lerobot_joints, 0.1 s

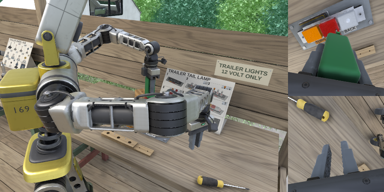R joints 104 39 -114 87 -79 77 -58, 505 -220 1004, 1 -2 -100, -98 -20 0, 19. L joints 113 38 -110 97 -73 83 60, 460 169 1073, 0 0 -100, 9 -100 0, 42. Torso joints 471. Base. Camera 110 -746 1514, 30 85 -44, 95 -32 3
{"right_j1.pos": 104.4, "right_j2.pos": 39.2, "right_j3.pos": -113.9, "right_j4.pos": 86.7, "right_j5.pos": -78.6, "right_j6.pos": 76.6, "right_j7.pos": -57.7, "right_grip.pos": 17, "left_j1.pos": 113.0, "left_j2.pos": 38.0, "left_j3.pos": -110.3, "left_j4.pos": 97.0, "left_j5.pos": -72.7, "left_j6.pos": 82.8, "left_j7.pos": 60.0, "left_grip.pos": 38, "t1.pos": 470.6, "forward.pos": 0.0, "left.pos": 0.0, "turn_left.pos": 0.0}

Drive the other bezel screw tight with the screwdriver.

{"right_j1.pos": 104.4, "right_j2.pos": 39.3, "right_j3.pos": -113.9, "right_j4.pos": 86.7, "right_j5.pos": -78.6, "right_j6.pos": 76.6, "right_j7.pos": -57.7, "right_grip.pos": 17, "left_j1.pos": 110.4, "left_j2.pos": 28.4, "left_j3.pos": -108.6, "left_j4.pos": 85.9, "left_j5.pos": -71.6, "left_j6.pos": 83.2, "left_j7.pos": 58.9, "left_grip.pos": 1, "t1.pos": 470.7, "forward.pos": 0.1, "left.pos": 0.0, "turn_left.pos": 0.0}
